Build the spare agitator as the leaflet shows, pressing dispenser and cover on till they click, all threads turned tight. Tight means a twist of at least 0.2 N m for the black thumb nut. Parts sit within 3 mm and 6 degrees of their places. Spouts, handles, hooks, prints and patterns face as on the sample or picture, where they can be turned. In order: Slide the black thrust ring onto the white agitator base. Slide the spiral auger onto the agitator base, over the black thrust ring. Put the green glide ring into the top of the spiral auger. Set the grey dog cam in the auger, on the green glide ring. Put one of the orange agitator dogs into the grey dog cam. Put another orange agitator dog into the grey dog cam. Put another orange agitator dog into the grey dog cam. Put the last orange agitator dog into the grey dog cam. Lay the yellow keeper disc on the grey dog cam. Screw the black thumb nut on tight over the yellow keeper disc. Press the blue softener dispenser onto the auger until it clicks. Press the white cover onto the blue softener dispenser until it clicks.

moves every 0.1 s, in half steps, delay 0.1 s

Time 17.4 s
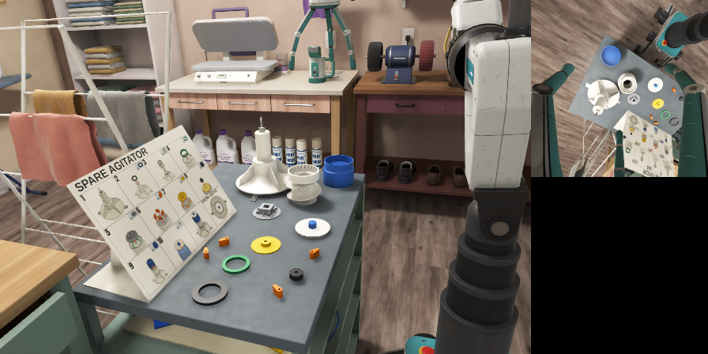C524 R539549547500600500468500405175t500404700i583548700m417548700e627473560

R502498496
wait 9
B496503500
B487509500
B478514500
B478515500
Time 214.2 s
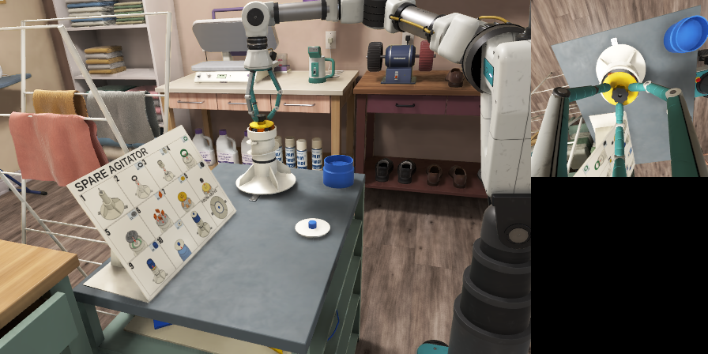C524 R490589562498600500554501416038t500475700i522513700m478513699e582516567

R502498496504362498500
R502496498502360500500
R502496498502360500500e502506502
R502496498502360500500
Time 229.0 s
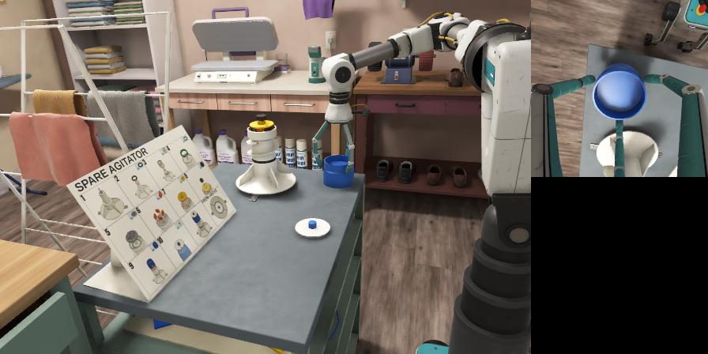C524 R550631559500600500438500422098t500445699i549529700m452527699e635537579

Rt500505500i496497500m505497500
Rt500505500i496497500m505497500
Rt500500501i496498500m501500500
Rt500501500i498499500m502499500
Rt500515498i482490498m518489498
Rt500530495i466481493m535479493
Rt500538492i454474488m547473487
Ri455473487m546472486
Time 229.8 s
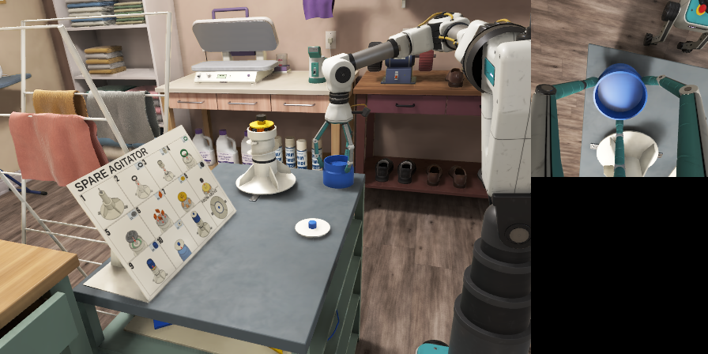C524 R550631559500600500438500422087t500452699i544526699m457526699e635537579

Rt500535493
Rt500534493i455473487m546471486
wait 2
R502490496
R500478496
R496458498
R490438497i454474487
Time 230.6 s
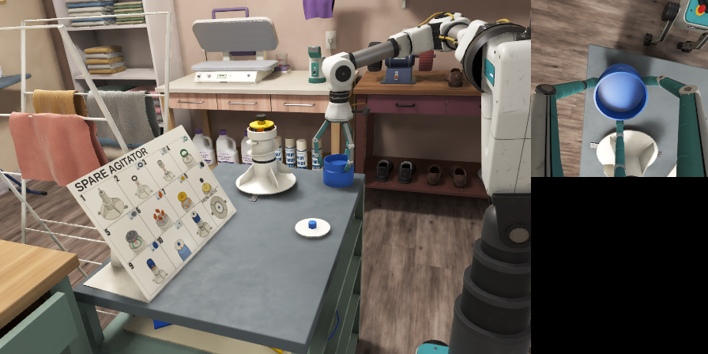C524 R550629559500600500438500422086t500453698i544526699m457526699e635537579

R476414498
R460394499
R444382500
R436376502
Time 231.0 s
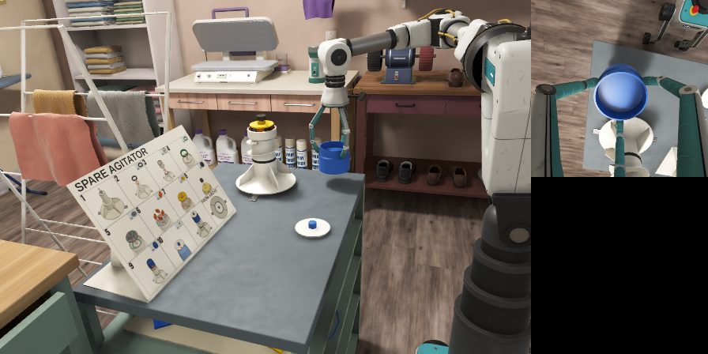C524 R546617560500600500438500422086t500453698i544526699m457526699e633535579

R430374501
R428374501
R426376501
R424376501
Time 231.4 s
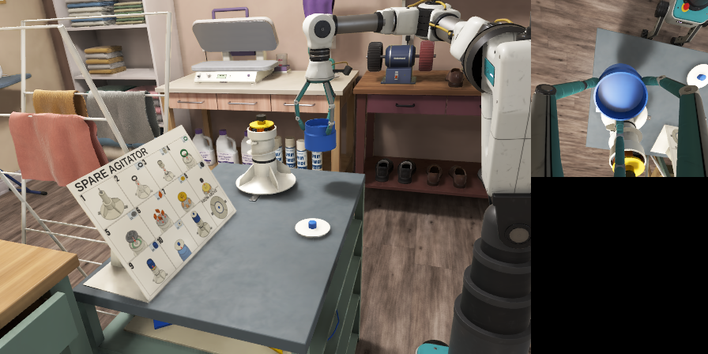C524 R535597560500600500438500422086t500453698i544526699m457526699e623528579

R420380501
R414384500
R406394502
R398404501e396442463
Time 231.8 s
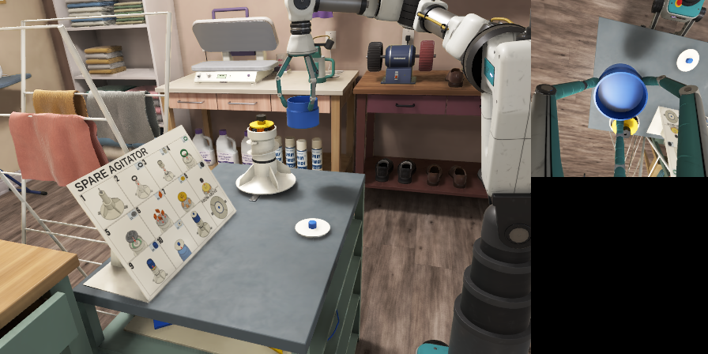C524 R519576561500600500437500422086t500453698i544526699m457526699e606517575

R390424503500500500500
R388446503
R392470503
R404490504
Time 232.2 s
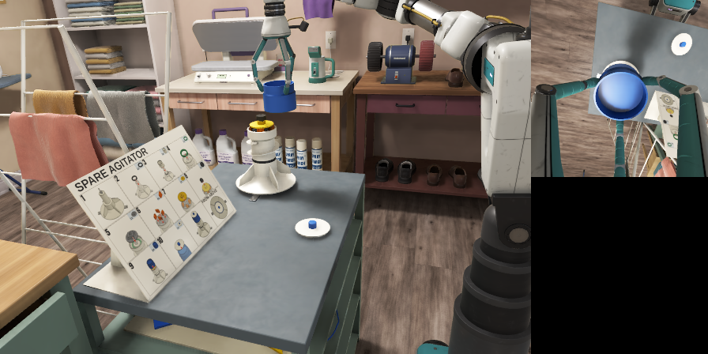C524 R501566562501600499437500422086t500453698i544526699m457526699e589510568

R428510501
R452526501
R476546498
R492556499i454475487m546471486
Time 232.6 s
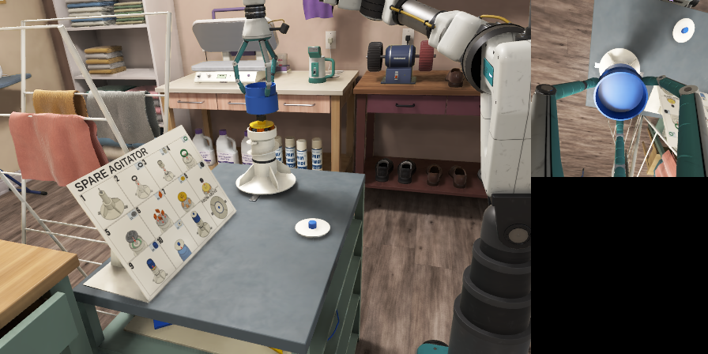C524 R491569563501600499437500422086t500453698i544526699m457526699e580510564

R500554498
R502540498
R502522496
hold
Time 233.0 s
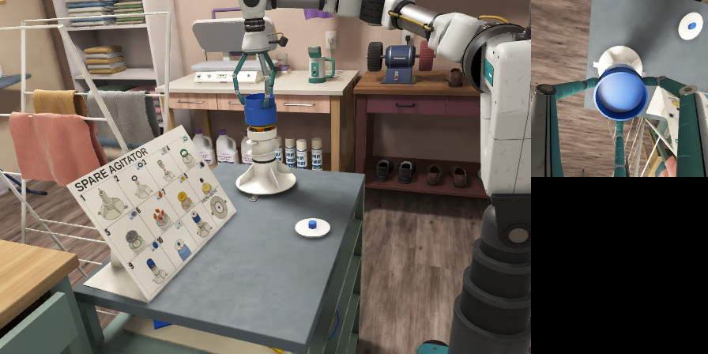C524 R491578563500600500437500422086t500453698i543527699m457526699e580514565

Rm546472487
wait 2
R502498498
R502502498
R502504498
R500508496
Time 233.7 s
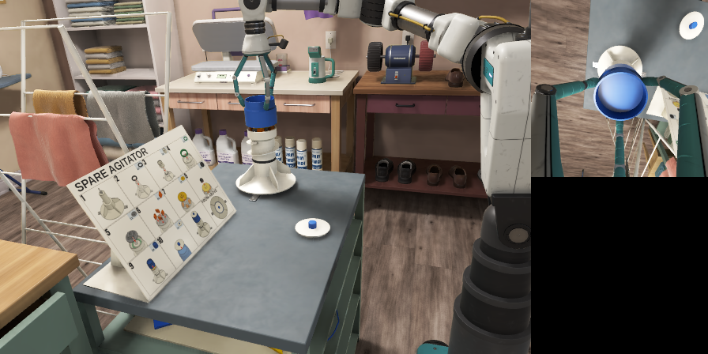C524 R491578563500600500437500422086t500453698i543527699m457526699e580514566

R500510496
R500512496
R502512496
R502510498
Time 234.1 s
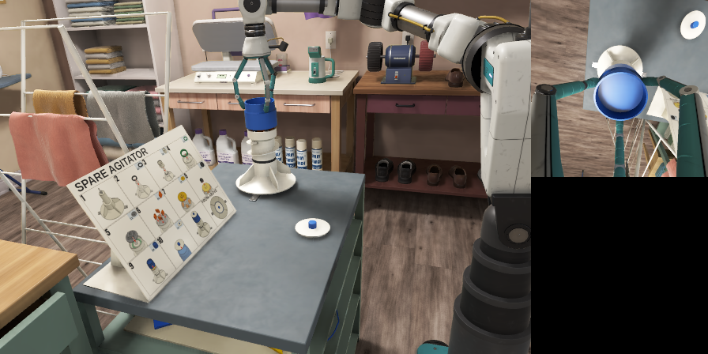C524 R490581563500600500437500422086t500453698i543527699m457526699e580515566

R502510498i455474487m547473486
R502510496
R502510496
R502510496
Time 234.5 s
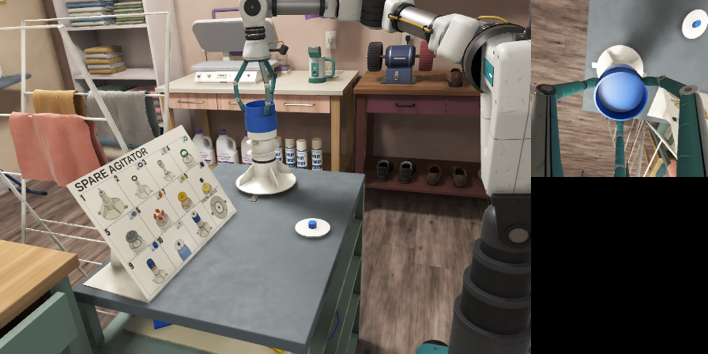C524 R491583563500600500437500422086t500453698i543526699m457526699e580516566

R502510498
R502512498
R500516498
R500520498
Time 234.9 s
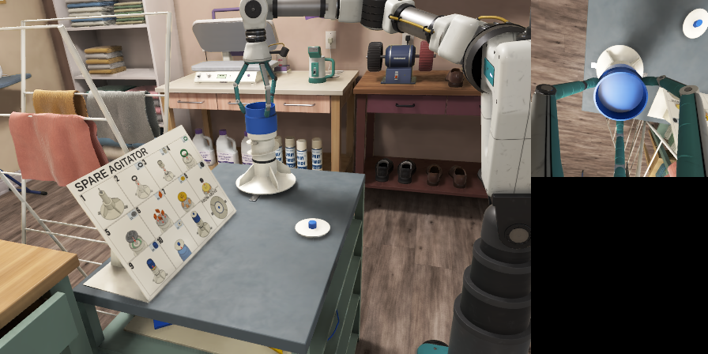C524 R491584563500600500437499422086t500453698i543526699m457526699e580517567

R500524498
R500528498
R502532500t500535493i456474488m545473487
R502534500
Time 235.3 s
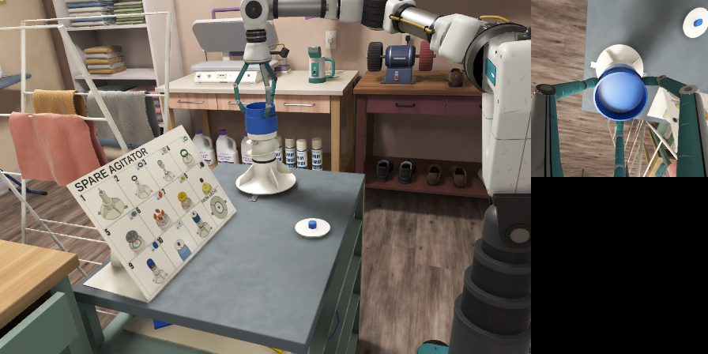C524 R491584562499600500437499422086t500452698i543525699m457525699e580517566

R502534500
hold
hold
R502524500
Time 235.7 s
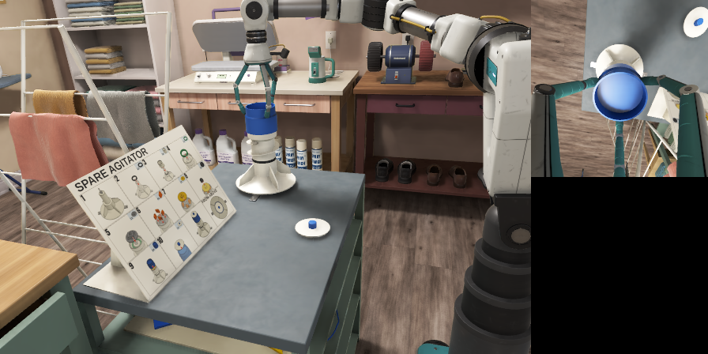C524 R490584562499600500437499422086t500452698i543525699m457525699e580517567

R502516500
R502506500
R502500500
R502496500
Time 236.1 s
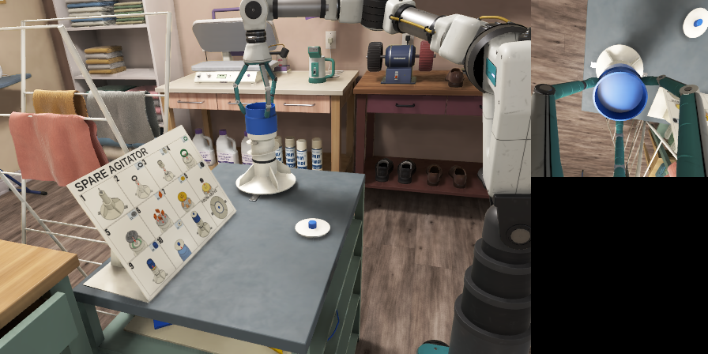C524 R491584562500600500437500422086t500452698i543525699m457525699e580517566

R502492498
R502492498
hold
hold
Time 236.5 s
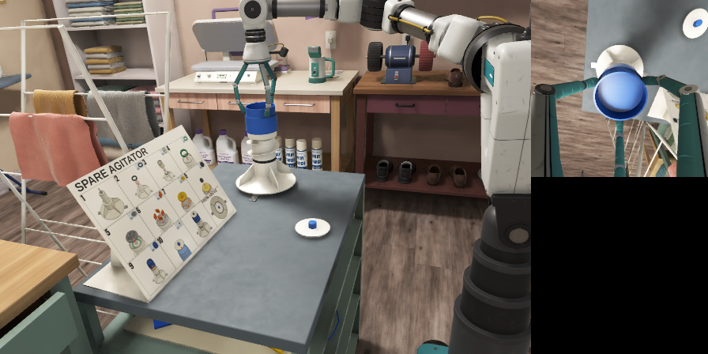C524 R490584563500600500437500422086t500452698i544525699m457525699e580517566

R502494496502490500500e500494498
R502494496502482500500
hold
R502494498500490500500
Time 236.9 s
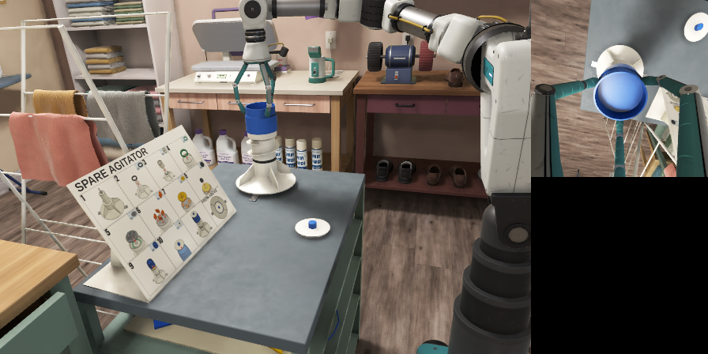C524 R490584563500600500443500418086t500452698i544525699m457525699e580516566

R502494498500496500500
hold
hold
R502496496
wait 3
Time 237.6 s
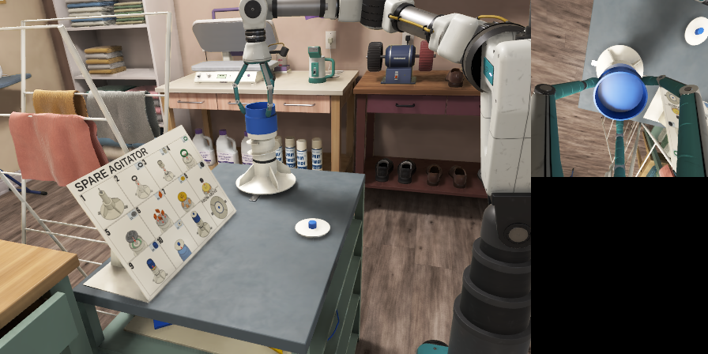C524 R491584563500600500444500417086t500452698i544525699m457525699e580516566

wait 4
Rt500534494i457476489m543473489
Rt500516498i479488497m521487497
R502494498t500499500i500500501m501500500
Ri501500500m500501500
Rt500498500i501500500m499501500
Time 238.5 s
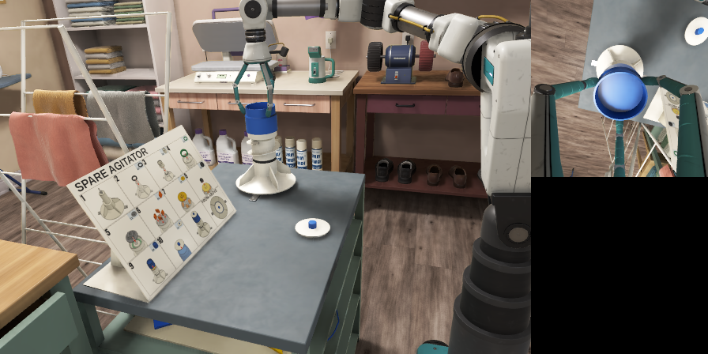C524 R491584563500600500444500417088t500452698i544526699m456526699e580516566

Rt500498500i501500500m499500500
Rt500497500i502501500m498501500
Rt500491501i507504500m493503500
hold
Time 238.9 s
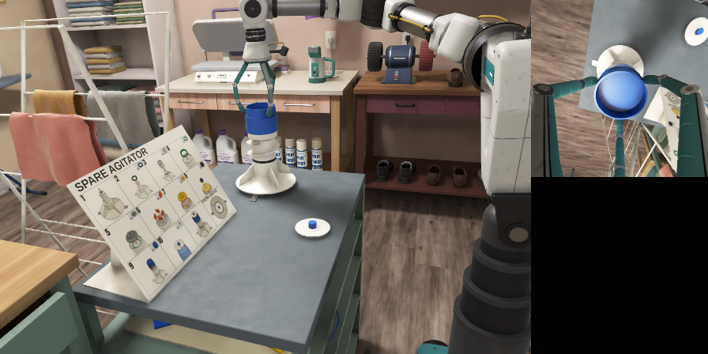C524 R491583563500600500444500417095t500448698i547527700m454528699e580516566

Rt500494501i504502500
hold
Ri499500500
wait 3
R500492496
R500484496
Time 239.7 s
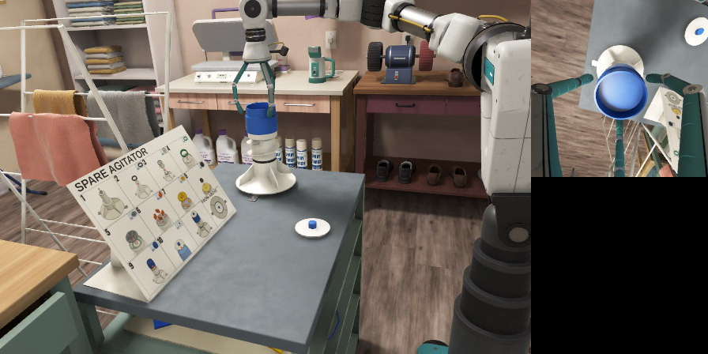C524 R491583563500600500444500417108t500440699i552530700m448530699e580516566

R500468496
R502454496
R502448496
R502454496
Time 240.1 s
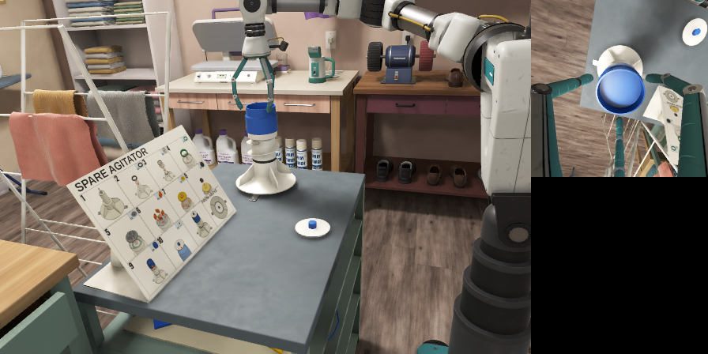C524 R491578563500600500444500417108t500440699i552530700m448530699e580514565

R502468498
R502482498
hold
hold
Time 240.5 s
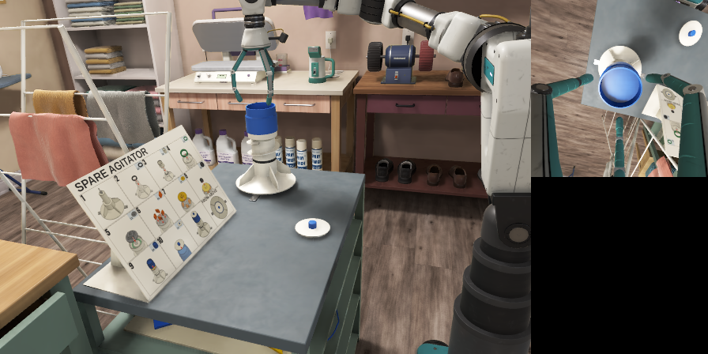C524 R491574563500600500444500417108t500440699i552530700m448530699e580512565

hold
R505494488t500504500i497498500m503498500
R510490477t500505500i494496500m507496500
R519486455500498500500t500517499i479488499m521488499
R529482432500494500500t500503500i498498500m502498500
R540484404500486500500t500504500i499499500m501499500
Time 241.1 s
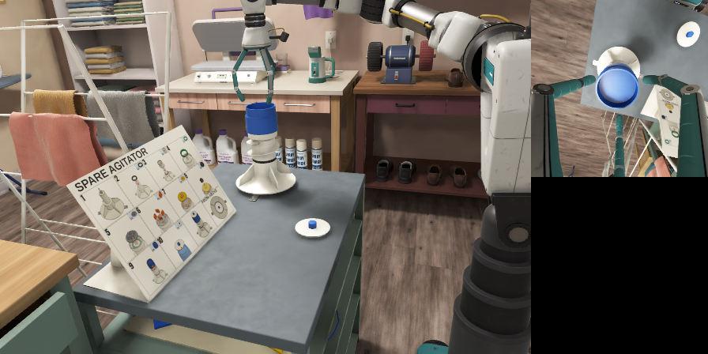C524 R492573559500600500445500417079t500452699i539522699m462522699e581512565

R548488385500480500500t500508500i491495499m509495499
R552502373500474500500t500522497i473484495m527485495
R555520369500472500500t500502500i499499500m501499500e514502507
R552542373500470500500t500499501i505503502m496503502e506506504
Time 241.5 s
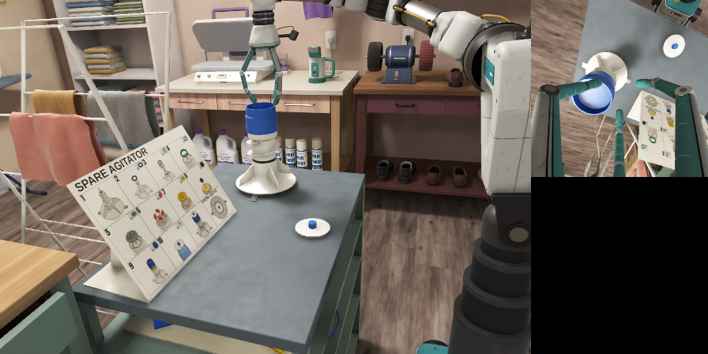C524 R499572541500600501454500411047t500466698i524514697m476514696e585511567

R550560379500470498500t500501502i504503503m496502503
R545580391498470498500t500511501i491495501m509495501
R543596401498470498500t500512500i489494500m510494500
R538608408498470500500t500508499i491495498m509495498
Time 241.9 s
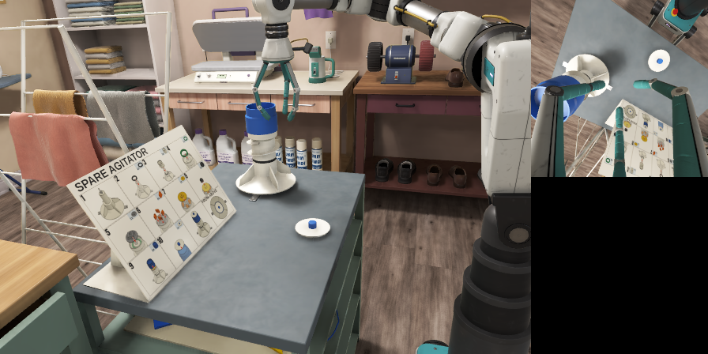C524 R507582523500600501470501405050t500468700i527516700m474515700e583513567

R536612414498470500500t500519495i478487493m522487493
R535614418498470500500t500503499i496497499m504498499
R533616420498470500500t500496501i506503502m494503502e470538494
R533616420500468500500t500491503m488507504e461542487
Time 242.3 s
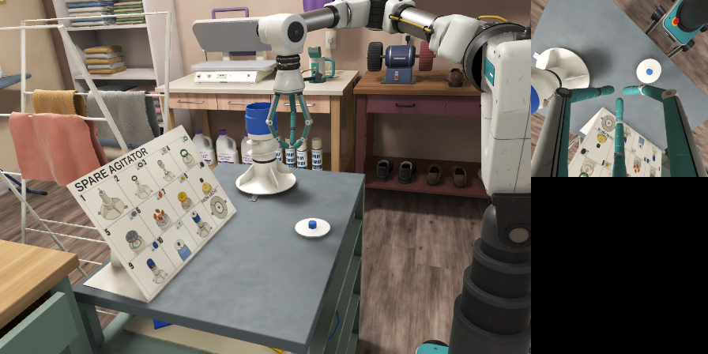C524 R512598511500600501484501401015t500483697i511506696m490506695e580518567

R533614420500468500500e455544483
R533614420500470500500e453548481
R531610424498474500500e453548479
R528596434498482500500
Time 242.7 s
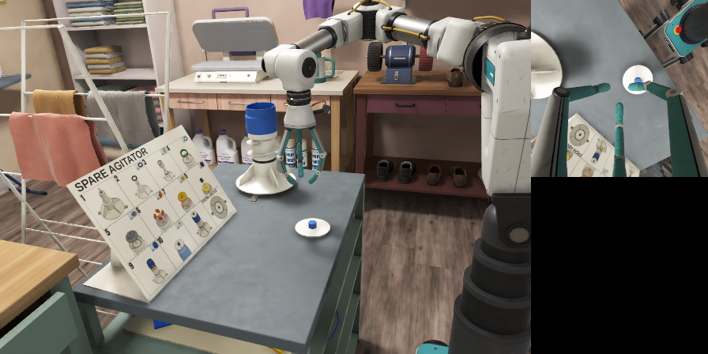C524 R518620497500600501503501400039t500474700i522513699m478513699e570526563

R526580444500488500500
R519558459
R512538471
R507520482
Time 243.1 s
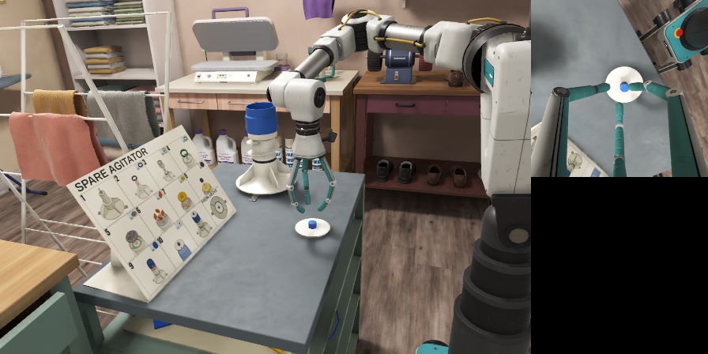C524 R521632489500600501510501401039t500474700i523513699m478513699e565531560

hold
hold
hold
hold
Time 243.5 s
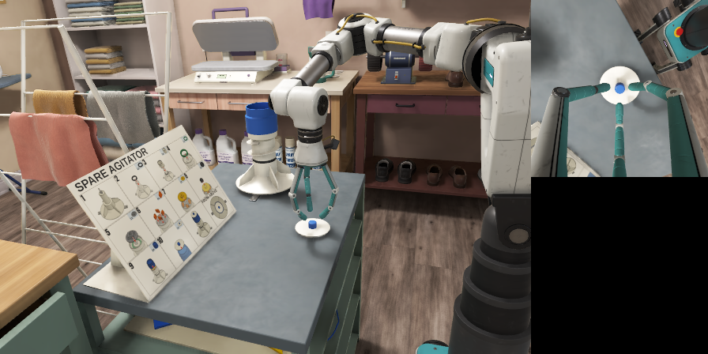C524 R522635487500600501510501401039t500474700i523513699m478513699e564532559

R502506498
R502516498498498500500
R502528498
R500534498
R500532498
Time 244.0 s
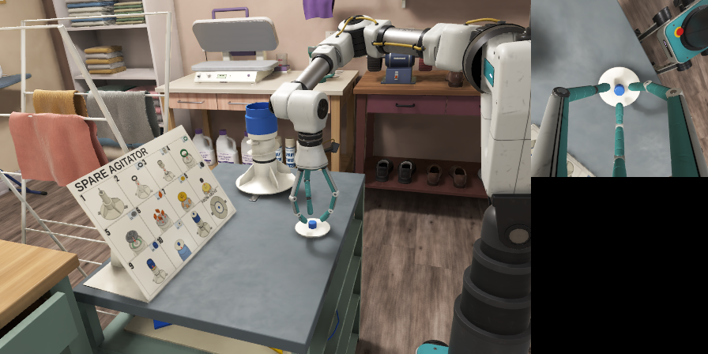C524 R522638487500600500511499401039t500474700i523513699m478513699e564535559

R502524498
R502514498
hold
hold
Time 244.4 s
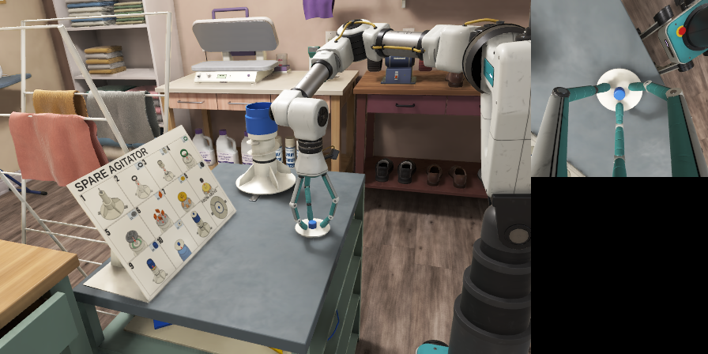C524 R522642487500600500511500401039t500474700i523513699m478513699e563536559

Rt500503500i498499500m502499500
Rt500505500i496498500m504498500
Rt500505500i496498500
Rt500505500i496498500m504498500
Rt500505500i496498500m504498500
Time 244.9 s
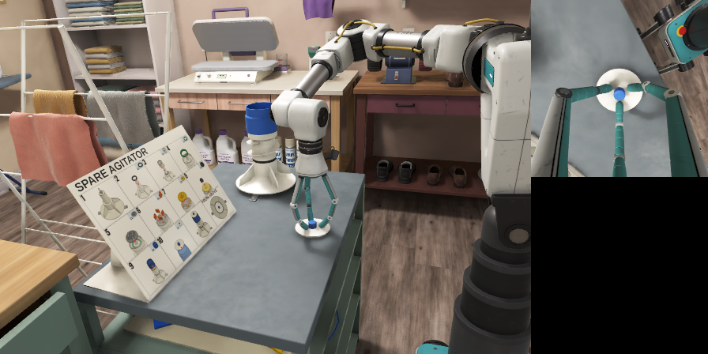C524 R522642487500600500511500401030t500479700i519511699m482511699e563537558

Rt500505500i496498500m504498500
Rt500505500i496498500m504498500
Rt500505500i496498500m504497500
Rt500501500i496498500m500499500
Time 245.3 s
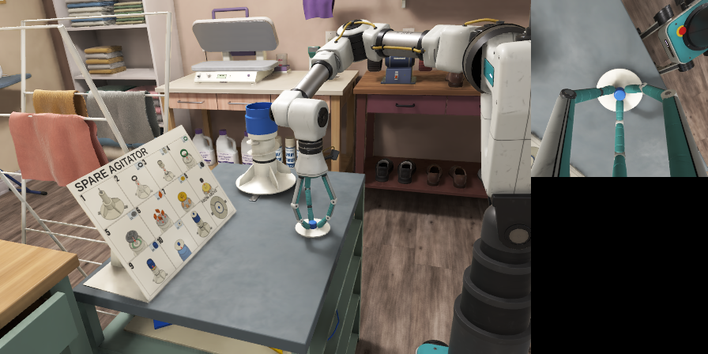C524 R522642487500600500511500401020t500485700i514508699m486509700e563537559

Rt500503499i496498499m504497499
Rt500508497i491494496m510494496
Rt500510496i490494495m512493495
Ri490494496
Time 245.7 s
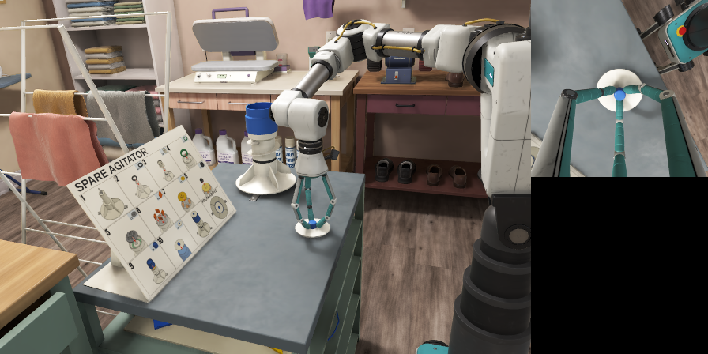C524 R522642487500600500511500401017t500486699i513508699m486508699e563537559

hold
Rt500508498
hold
hold
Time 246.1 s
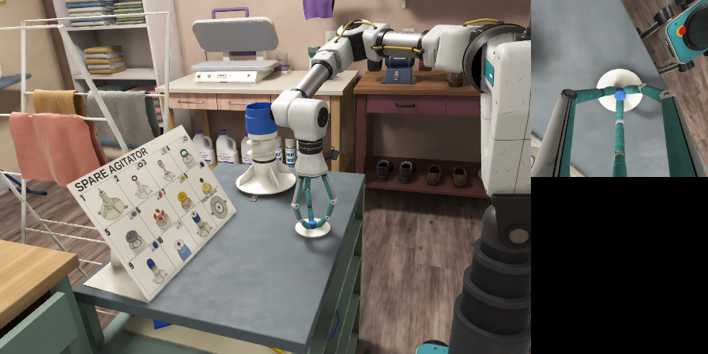C524 R522642487500600500511500401017t500486699i513508699m487508699e563537559

R500488498
R500476498
R498456504
R495436512e521464513
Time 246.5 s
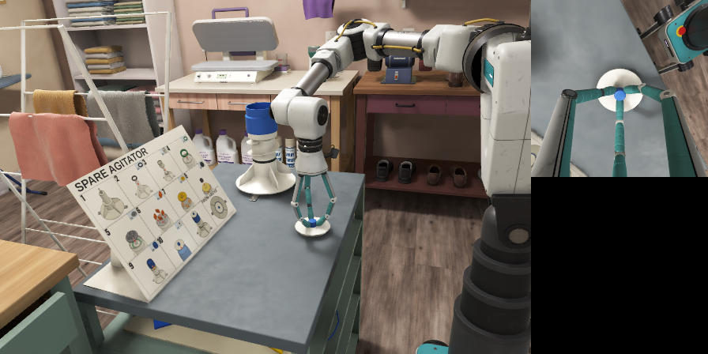C524 R522639487500600500511499401017t500486699i513508699m487508699e564535559

R488414529
R481396547
R474388564
R469384576
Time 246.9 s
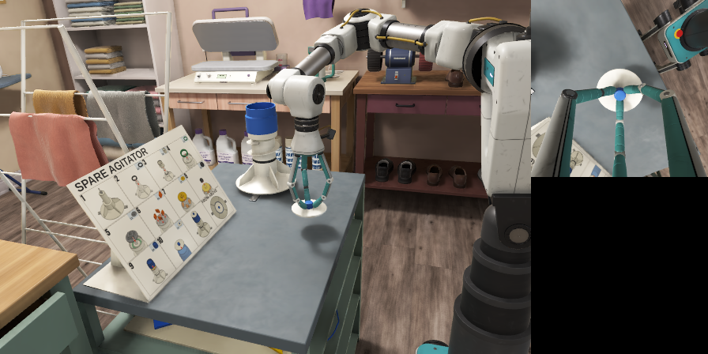C524 R520627492500600500511500401017t500486699i513508699m487508699e567530561

R467384582
R466382584
R466382584e549460521
R466382584e545458515
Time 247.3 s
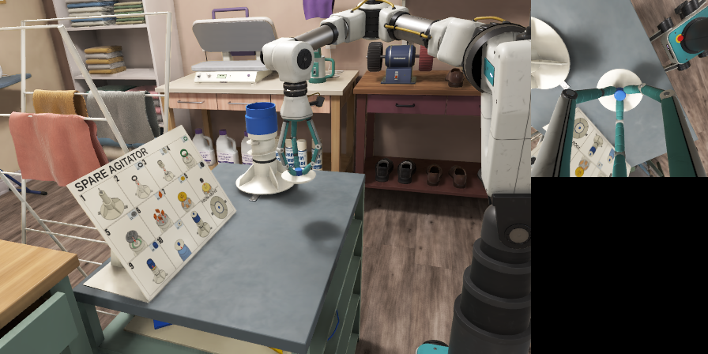C524 R514608506500600499511499401017t500486699i513508699m487508699e577523566

R467382582
R466384584
R464386586500500500500
R464390590
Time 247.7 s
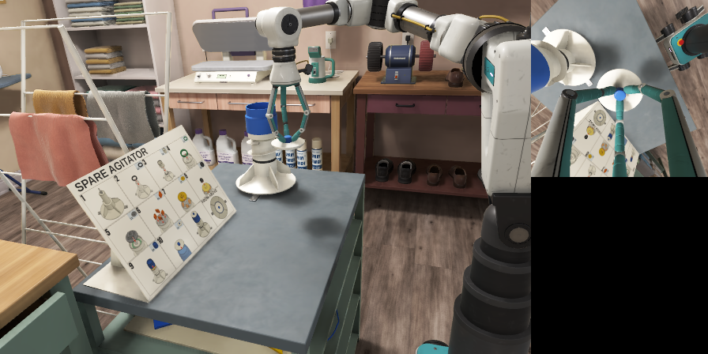C524 R508590519500600499511499401017t500486699i513508699m487508699e583517568

R462396594
R459406600
R457424603
R457446605
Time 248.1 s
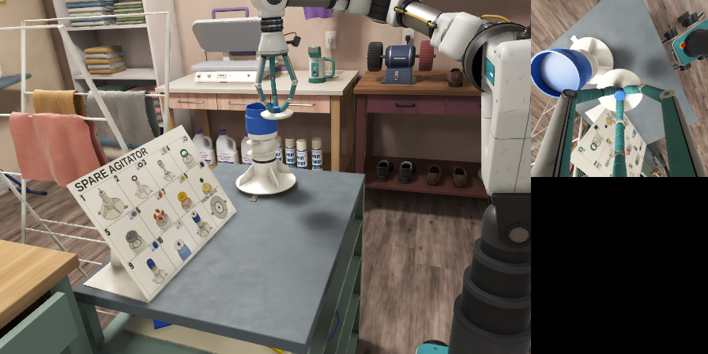C524 R502574535501600498511498401017t500486699i513508699m487508699e585512567

R459472602
R462494596
R466508586
R469514576i489496496
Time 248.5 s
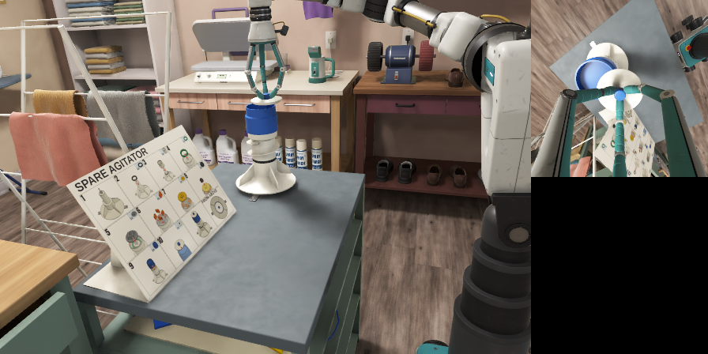C524 R494570554501600498511498401017t500486699i513508699m487508699e582512566

R476512559
R483510539
R493506522
Ri490494497m511492496e500502500
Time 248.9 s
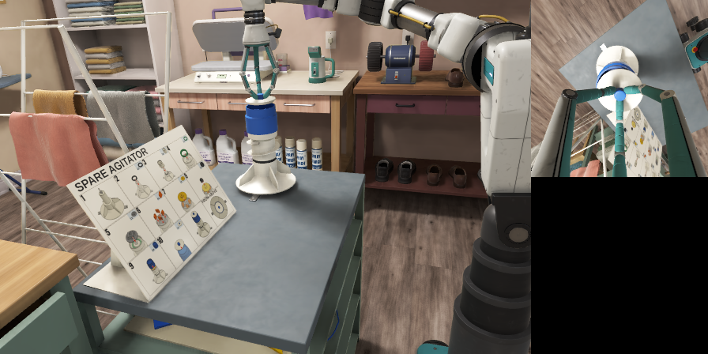C524 R491572562501600499511499401017t500487699i513508699m486508699e579513565

hold
hold
hold
hold
